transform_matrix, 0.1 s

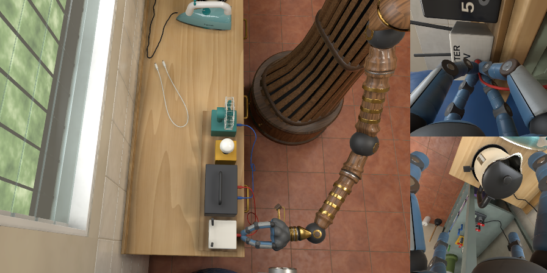R 333 -509 346, 5 0 -100, 75 -66 4, 195, tips 0 -110 179, 109 0 179, 0 109 179, -109 0 179. L 773 683 43, 93 -36 -9, -33 -69 -64, 2, tips 0 12 178, 10 0 177, 0 -10 178, -11 -1 178. Base. Camera 960 671 1560, -13 -28 -95, -92 39 1
right matrix: 0.660 0.749 0.054 0.333 0.750 -0.661 0.002 -0.509 0.037 0.039 -0.999 0.346; gripper: 0.195; thumb: 0.000 -0.110 0.179; index: 0.109 0.000 0.179; middle: 0.000 0.109 0.179; ring: -0.109 0.000 0.179
left matrix: -0.172 -0.332 0.928 0.773 -0.624 -0.692 -0.363 0.683 0.762 -0.642 -0.088 0.043; gripper: 0.002; thumb: 0.000 0.012 0.178; index: 0.010 0.000 0.177; middle: 0.000 -0.010 0.178; ring: -0.011 -0.001 0.178
base: 0.000 0.000 0.000

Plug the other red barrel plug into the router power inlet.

right matrix: 0.660 0.749 0.055 0.333 0.750 -0.661 0.003 -0.509 0.038 0.039 -0.999 0.345
left matrix: -0.171 -0.332 0.928 0.774 -0.625 -0.692 -0.362 0.682 0.762 -0.642 -0.089 0.044; gripper: 0.021; thumb: 0.000 0.023 0.178; index: 0.023 0.000 0.178; middle: 0.000 -0.023 0.178; ring: -0.023 0.000 0.179
